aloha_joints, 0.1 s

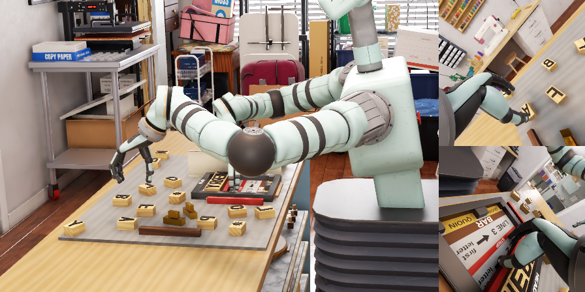R joints 70 43 -56 111 111 -78 -4, 403 0 27, -1 0 -100, -19 98 0, 39, tips 13 13 104, 18 65 106, 4 65 105. L joints 69 73 -44 106 89 -89 74, 580 275 122, 0 0 -100, -100 1 0, 53, tips 13 -6 105, 18 -72 106, 4 -72 106. Torso joints 198. Base. Camera 42 1784 617, 21 -94 -26, -98 -21 -3
[1.210, 1.266, -0.776, 1.846, 1.558, -1.560, 1.298, 0.66, 0.013, -0.006, 0.105, 0.018, -0.072, 0.106, 0.004, -0.072, 0.106, 1.222, 0.743, -0.982, 1.944, 1.945, -1.364, -0.062, 0.49, 0.013, 0.013, 0.104, 0.018, 0.065, 0.106, 0.004, 0.065, 0.105, 0.198, 0.000, 0.000, 0.000]

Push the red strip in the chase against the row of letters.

[1.210, 1.266, -0.776, 1.846, 1.558, -1.560, 1.298, 0.66, 0.013, -0.007, 0.105, 0.018, -0.073, 0.105, 0.004, -0.072, 0.106, 1.232, 0.732, -0.977, 1.889, 1.968, -1.374, -0.102, 0.49, 0.013, 0.013, 0.104, 0.018, 0.065, 0.106, 0.004, 0.065, 0.105, 0.198, 0.000, 0.000, 0.000]
